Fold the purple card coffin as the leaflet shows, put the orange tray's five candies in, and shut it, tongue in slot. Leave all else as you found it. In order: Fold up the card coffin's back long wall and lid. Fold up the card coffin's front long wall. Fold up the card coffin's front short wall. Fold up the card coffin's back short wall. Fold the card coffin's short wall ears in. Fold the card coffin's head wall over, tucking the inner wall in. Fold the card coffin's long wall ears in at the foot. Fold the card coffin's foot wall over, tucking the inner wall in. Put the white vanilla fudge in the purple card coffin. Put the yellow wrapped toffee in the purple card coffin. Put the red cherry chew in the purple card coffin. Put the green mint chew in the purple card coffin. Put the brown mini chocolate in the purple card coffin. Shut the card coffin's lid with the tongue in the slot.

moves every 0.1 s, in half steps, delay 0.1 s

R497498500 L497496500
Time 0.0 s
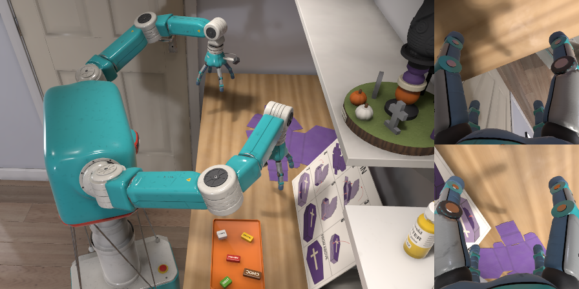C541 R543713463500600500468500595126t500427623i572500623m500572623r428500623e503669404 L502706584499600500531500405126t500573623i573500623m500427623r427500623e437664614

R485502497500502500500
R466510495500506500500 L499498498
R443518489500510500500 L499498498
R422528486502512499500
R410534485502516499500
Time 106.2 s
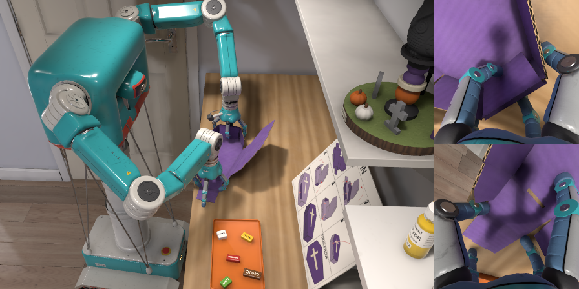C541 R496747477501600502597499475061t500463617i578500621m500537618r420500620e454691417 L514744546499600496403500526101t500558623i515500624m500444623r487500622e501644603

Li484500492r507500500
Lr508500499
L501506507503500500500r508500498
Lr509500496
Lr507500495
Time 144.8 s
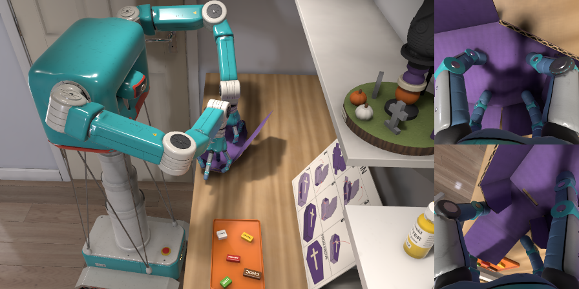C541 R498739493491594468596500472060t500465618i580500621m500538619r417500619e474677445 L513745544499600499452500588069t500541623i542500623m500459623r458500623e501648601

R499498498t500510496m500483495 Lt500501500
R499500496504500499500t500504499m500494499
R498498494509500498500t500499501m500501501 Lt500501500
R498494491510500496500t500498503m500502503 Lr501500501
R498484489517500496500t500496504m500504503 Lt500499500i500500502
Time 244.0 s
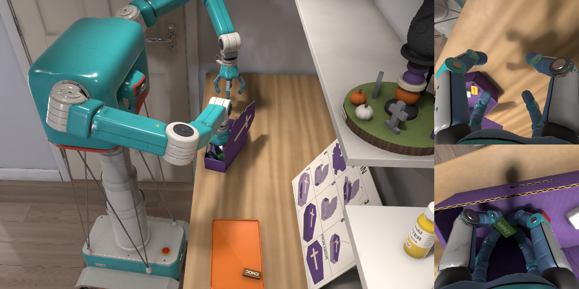C541 R505743514501600501589499546025t500482623i511500622m500521621r480500623e476673450 L515719583500600500513500599070t500542623i541500624m500458623r458500623e486629640

Ri491498496m502491498r514498494
Rt500511495i491498496m502491498r514498494
Rt500509496i493498497m502493498r512498495
Rt500503499i497499499m501497500r505499499
Rt500499500i501500500m500501500r499500500
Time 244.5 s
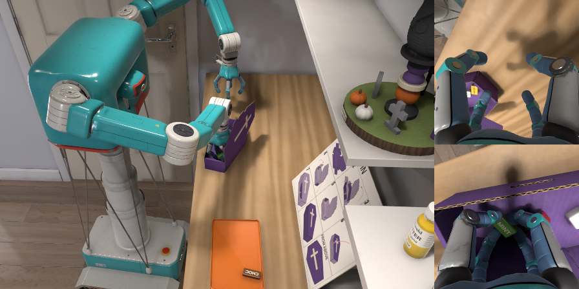C541 R505743514501600501589499546025t500482623i511500622m500521622r480500623e476673450 L515719583500600500513500599070t500542623i541500624m500458623r458500623e486629640

Rt500498500i502500500m500502500r498500500
Rt500497499i503500500m500503500r497500499
Rt500497499i504500500m500504500r496500499
Rr497500500
R497496500t500498500i509500500r499500500
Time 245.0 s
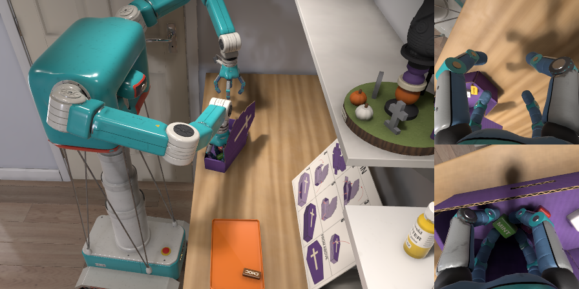C541 R505744514500600500589500546031t500479623i513500622m500524622r477500623e476673450 L515719583500600500513500599070t500542623i541500624m500458623r458500623e486629640

R497496500i509500501m500500501
Rm500498501
Rt500499501
R497482500i502500500
R496464501e505476493
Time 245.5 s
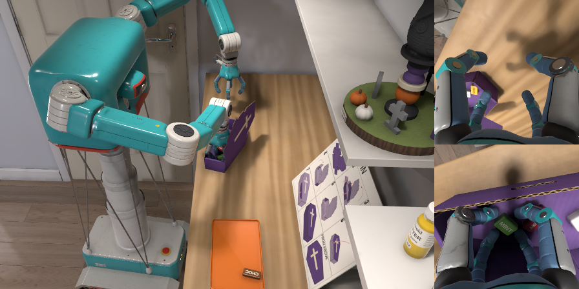C541 R505744514500600500589500546035t500476623i523500623m500525623r475500623e476673450 L515719583500600500513500599070t500542623i541500624m500458623r458500623e486629640

R491444502e508464493
R483428502
R469416492500492500500
R462408477500484500500m500501500
R456402464500480500500
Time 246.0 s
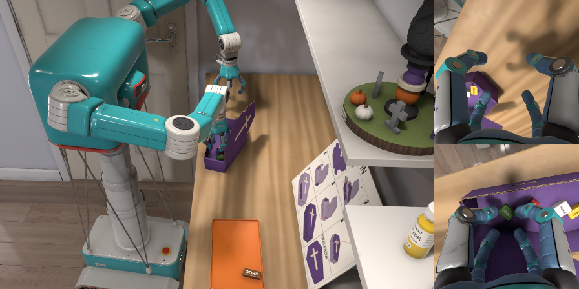C541 R501728514500600500588500548035t500476623i524500623m500524623r475500623e477664446 L515719583500600500513500599070t500542623i541500624m500458623r458500623e486629640

R454398456500476500500
R455400451500472500500
R464406449498470501500
R504430446498470501500
R549460444498468501500e481476463
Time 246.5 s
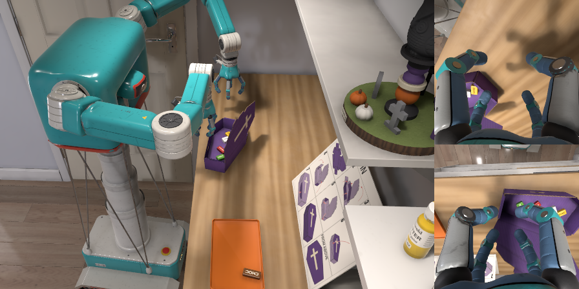C541 R490702502501600500574499567036t500476623i524500623m500525623r475500623e473649431 L515719583500600500513500599070t500542623i541500624m500458623r458500623e486629640

R582484442498466501500e487490476
R595496439500464500500
R579510426500470500500
R555520410500478500500
R533528395499482498500
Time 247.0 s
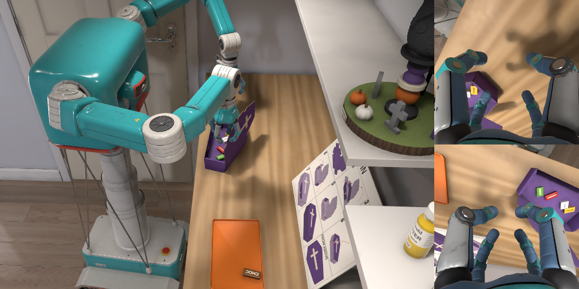C541 R509698485500600500550500586036t500476623i524500623m500525623r475500623e470647424 L515719583500600500513500599070t500542623i541500624m500458623r458500623e486629640

R519534388499486498500
R515538386500488500500
R514538385500490500500e461512452
R514536385499490498500
R514536385499488498500
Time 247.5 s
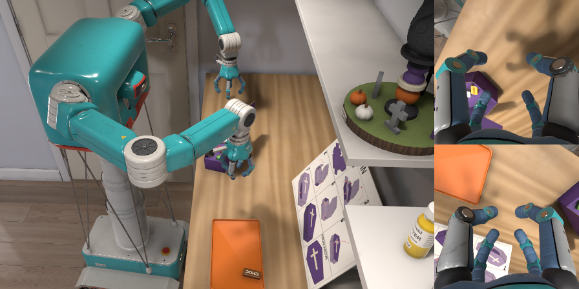C541 R516708454500600500539500592036t500476623i524500623m500525623r475500623e459652409 L515719583500600500513500599070t500542623i541500624m500458623r458500623e486629640

R512538386500488500500
R514536385500490500500
R515536386500490500500
R514536388499488498500
R512536386499488498500
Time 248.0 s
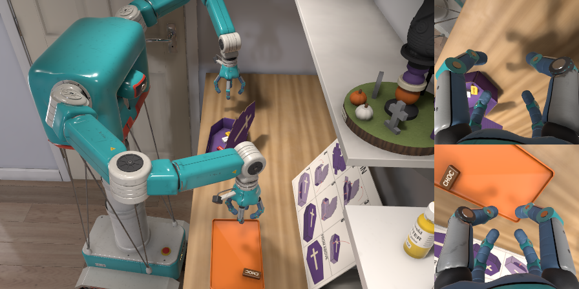C541 R521719422500600501529499596036t500476623i524500623m500525623r475500623e452657402 L515719583500600500513500599070t500542623i541500624m500458623r458500623e486629640

R512536389500490500500
R511530409500492500500
R507520435499492498500
R504508465
hold
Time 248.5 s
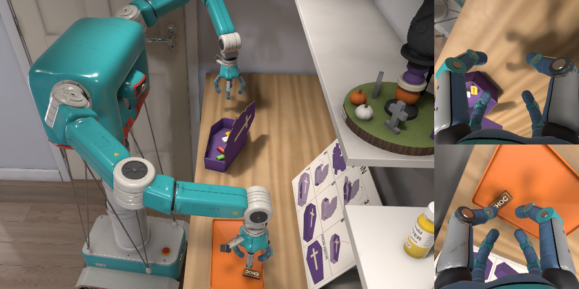C541 R525728396500600501520499598036t500476623i524500623m500525623r475500623e453663404 L515719583500600500513500599070t500542623i541500624m500458623r458500623e486629640

hold
R498496501
Ri509500500r492500500
Ri511500500r488500501
Ri509500500r487500501
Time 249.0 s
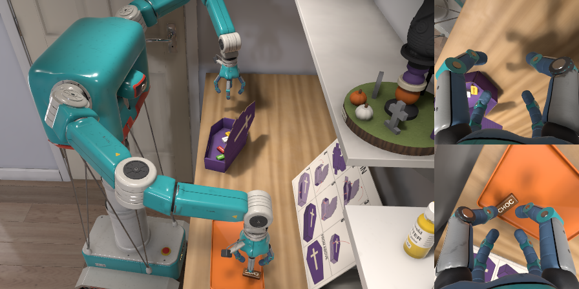C541 R525729394500600500520500598036t500476623i526500623m500525623r474500623e454663404 L515719583500600500513500599070t500542623i541500624m500458623r458500623e486629640

Rr487500500
Rr489500499
hold
Rr496500500
hold
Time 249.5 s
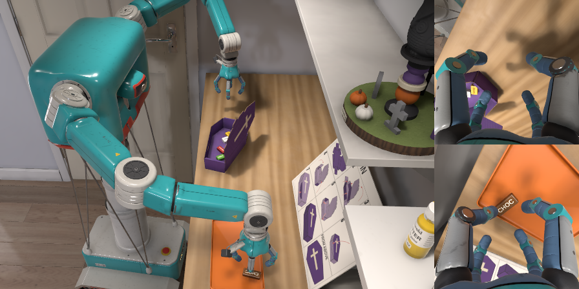C541 R525729394500600500520500598036t500475623i534500623m500525623r457500623e454663404 L515719583500600500513500599070t500542623i541500624m500458623r458500623e486629640

hold
hold
R500512500500502500500
R502528499500504500500
R504544499500506500500e516520518
R504552499500506500500
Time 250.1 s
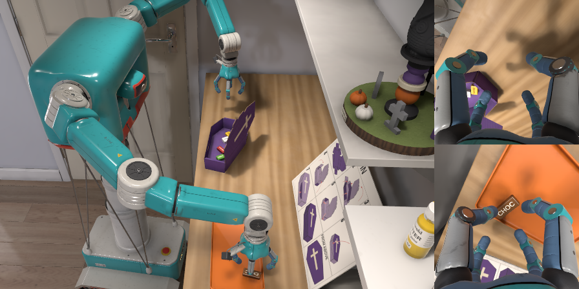C541 R525733394500600500522500598036t500475624i534500623m500525623r455500623e455665406 L515719583500600500513500599070t500542623i541500624m500458623r458500623e486629640

R503544500
R499534498
R499520498
R498512501
R498506501
